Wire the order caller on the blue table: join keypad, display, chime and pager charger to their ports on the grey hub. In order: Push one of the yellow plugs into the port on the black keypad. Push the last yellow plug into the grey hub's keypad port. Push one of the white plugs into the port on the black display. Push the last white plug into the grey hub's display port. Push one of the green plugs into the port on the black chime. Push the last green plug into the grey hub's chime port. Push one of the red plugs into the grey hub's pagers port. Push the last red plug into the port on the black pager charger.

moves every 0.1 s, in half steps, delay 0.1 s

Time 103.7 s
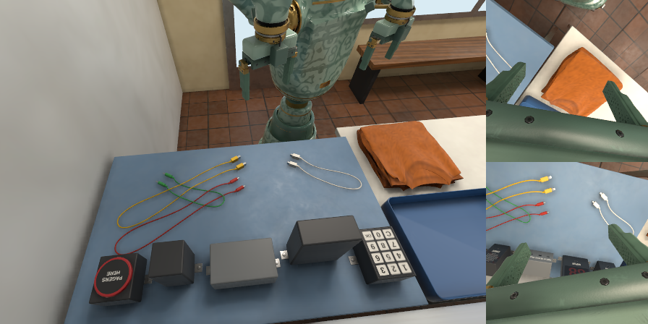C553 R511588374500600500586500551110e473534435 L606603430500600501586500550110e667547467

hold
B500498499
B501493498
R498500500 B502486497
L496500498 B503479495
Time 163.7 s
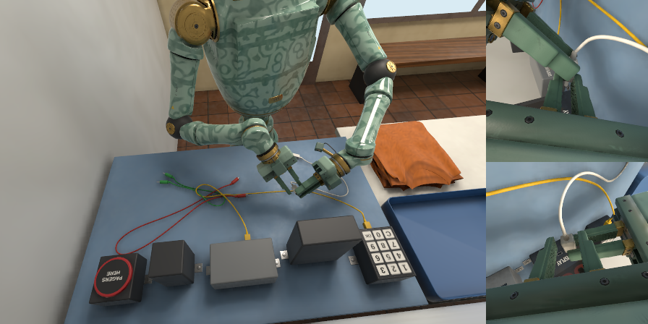C553 R537655341558569458581456538030e442637394 L537654336420544459547588504013e609608421

hold
R500498500498500500469
hold
hold
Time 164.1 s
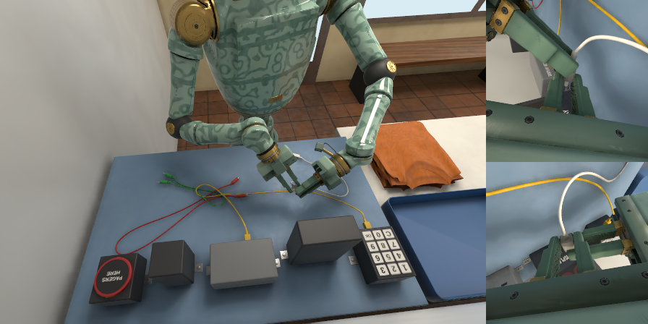C553 R537655341558569457581456539016e442637394 L537654336420544459547588504013e609608421

R500500502
L500498500500500500513
hold
hold
hold
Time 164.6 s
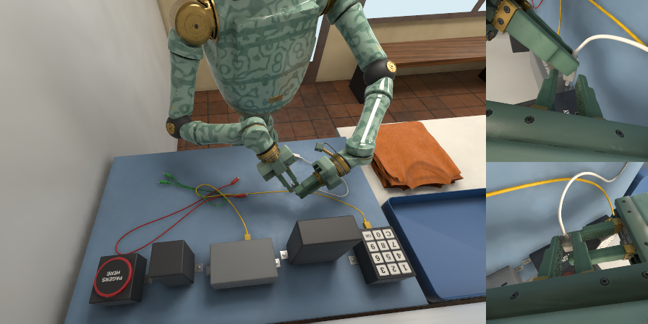C553 R537655341558569457581456539015e442637394 L537653335420544459547588504026e609608421

L502498502
L514492505e514488501
R500498498 L532484507
R499502488500504506500 L548480508500502494500
R497506476499508516500 L556480508501502488500
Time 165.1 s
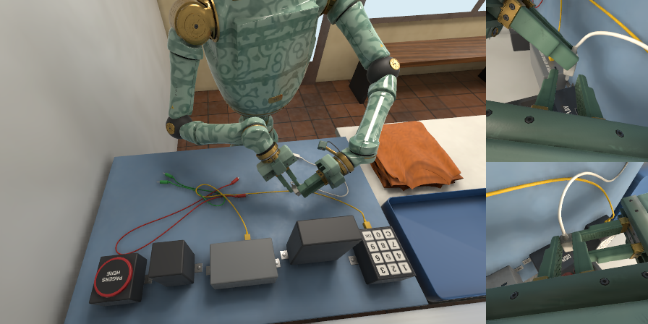C553 R537655341558569457581456539015e442637394 L541652336420544459547588504026e612606422

R498508464499512524500 L558486507501504478500
R496508454501516528500 L556494506501506468500
R496508450501520530500 L554498504500506464500
R496506448501520532500 L554500504500506464500
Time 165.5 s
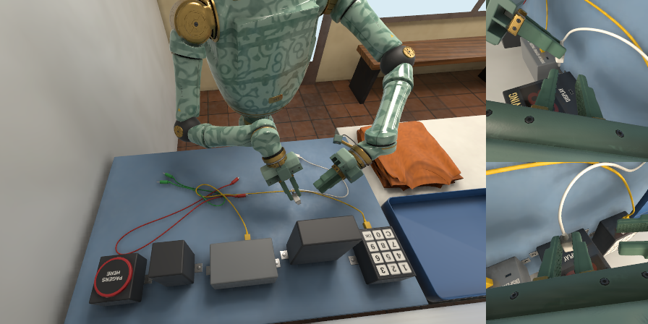C553 R537656333543577453590469531015e451637390 L553649338427557462560580503026e620597423

R496508450503520532500 L554500506500506464500
R494512452505520530500 L554498504498506464500e514444491
R496512460505516524500 L548498502497506470500e510450492
R497510472503512518500 L536498504499504476500e506466496
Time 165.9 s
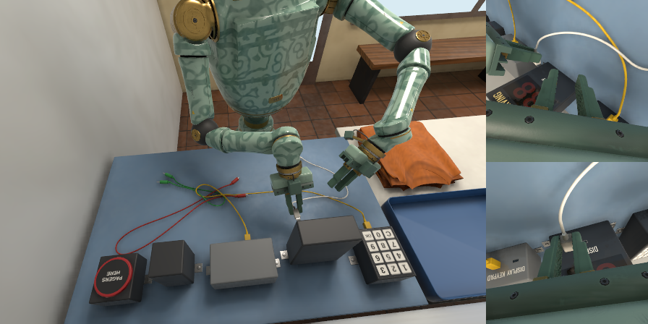C553 R536659321513586450599494515015e469633382 L566649339445575463581558498026e624583421

R497506486502508510500 L520498503499502486500e502482498
R498500496 Le500494498
R500498500500500500500
hold
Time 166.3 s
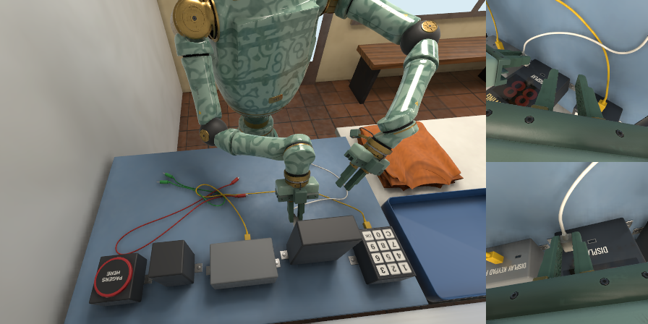C553 R536660318505587451599500510015e473632381 L570649339451579464586551496026e625581421

L500498500
hold
L498498502
L498498502
hold
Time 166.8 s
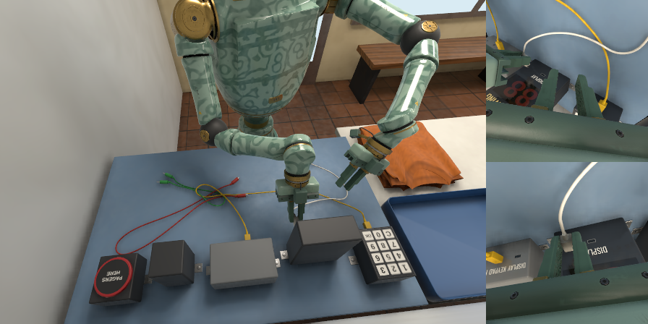C553 R536660318505587451599500510015e473632381 L570649339451579464586551496026e625581421

hold
R520506499
R538512498
R542520492
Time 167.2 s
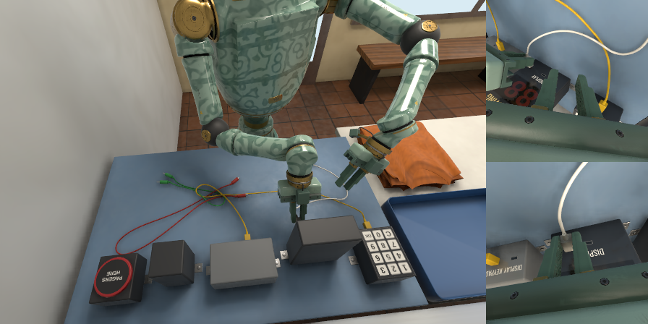C553 R540662317505587451599500510015e476631381 L570649339451579464586551496026e625581421

R539524488
R523520485
R511510484
R503504486
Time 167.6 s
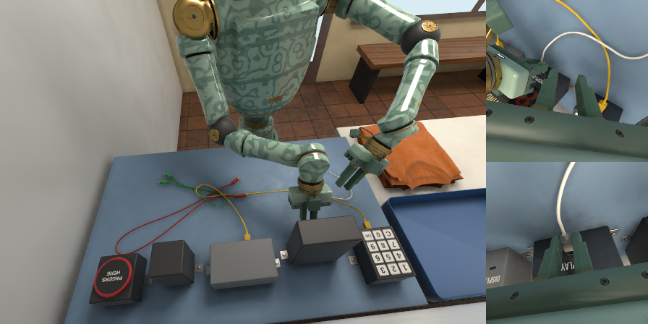C553 R545666314505587451599500510015e480628379 L570649339451579464586551496026e625581421

R503500486
R501500486
R501500484
R501500482
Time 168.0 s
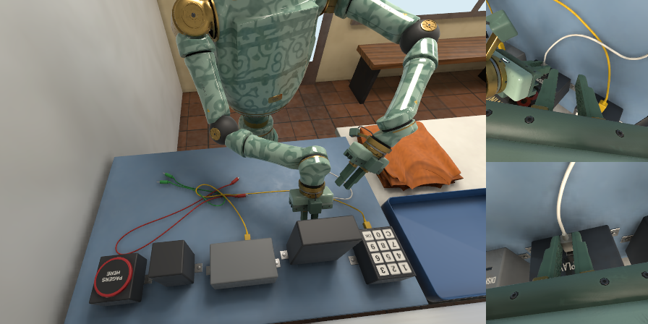C553 R546666313505588452599500510015e482627377 L570649340451579463586551496026e625581421

hold
hold
R501500480
R503500478
hold
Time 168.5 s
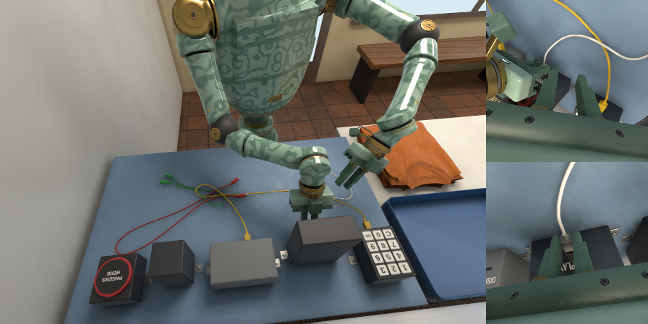C553 R546666313505588453599500510015e482627377 L569649340451579463586551496026e625581421

hold
R503500484
R500500492
R500500498e488502497
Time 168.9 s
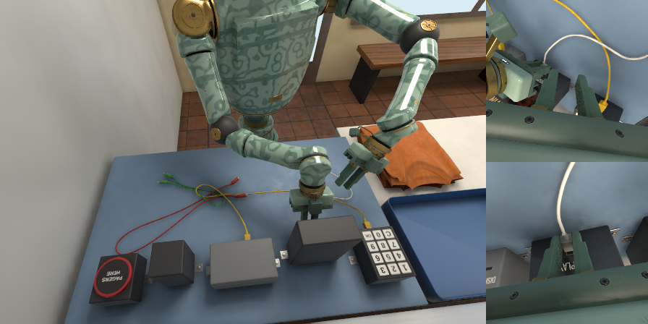C553 R546666313504588452599500510015e482627377 L570649340451579464586551496026e625581421

R500500502
R498500498
R498500492
R499498488
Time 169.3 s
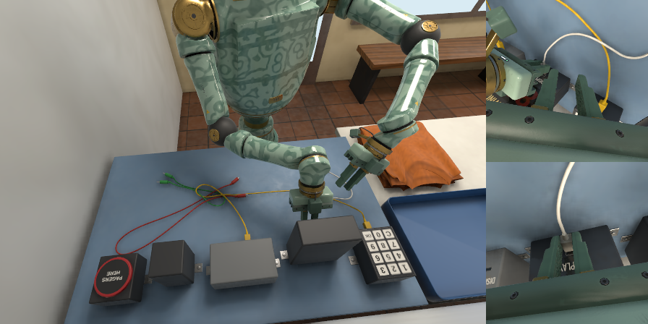C553 R546666313505587451599500511015e481627377 L570649339451579464586551496026e625581421

R499498486
hold
hold
R500500494
R500500500
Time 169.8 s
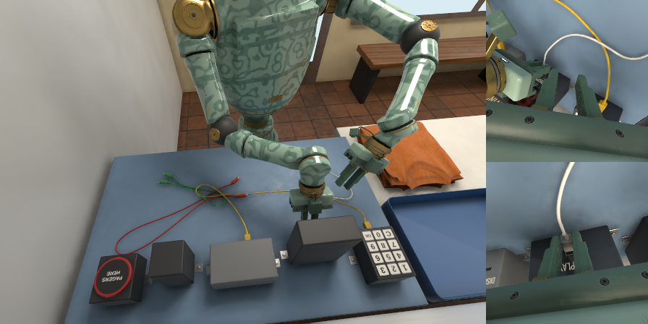C553 R546666313505588452599500510015e481627377 L570649340451579464586551496026e625581421

R498498504
R498494504
R498494498
R500498492
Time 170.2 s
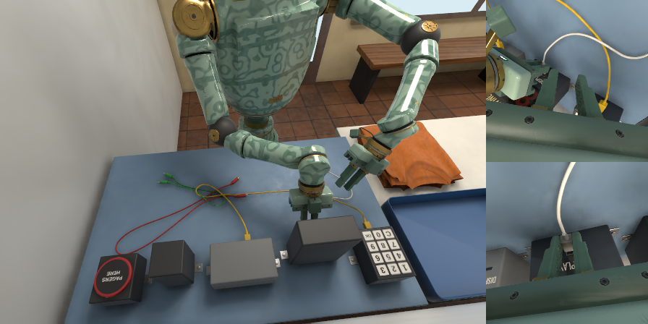C553 R546666314505587451599500510015e480628377 L570649339451579464586551496026e625581421

R500500490
R501500488
hold
hold
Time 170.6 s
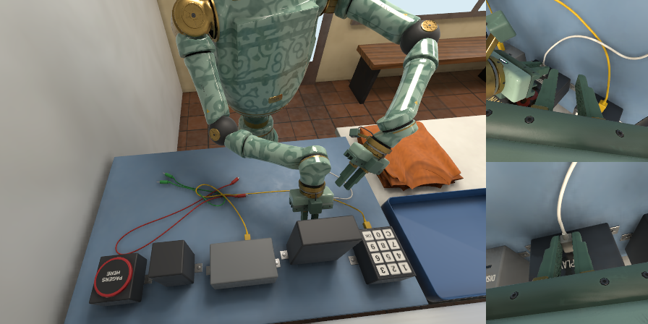C553 R546665313505587451599500510016e481627377 L570649339451579464586551496026e625581421

hold
R501500488496500500500
R503502484494500500500
R503502480492500498500
R503502478
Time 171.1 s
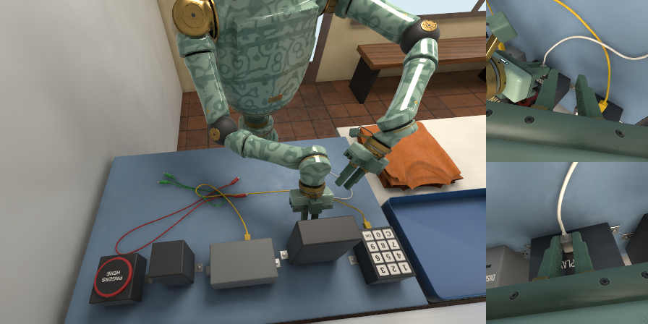C553 R546666312504586450599501510015e481627377 L570649340451579463586551496026e625581421

R503500478504500498500
R503498478510500500500
R503500480502500500500
R503502480490498498500
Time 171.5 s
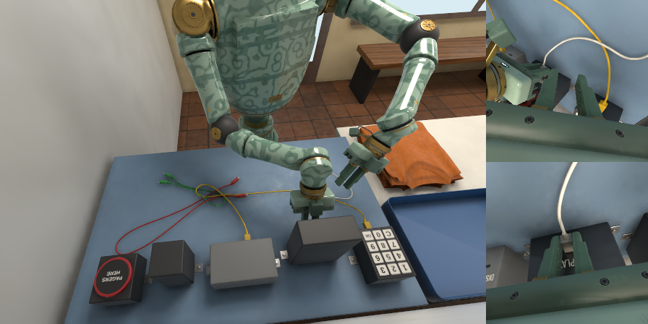C553 R546665312504589454600501510015e483625376 L569649340451579463586551496026e625581421

hold
R503502482
hold
hold
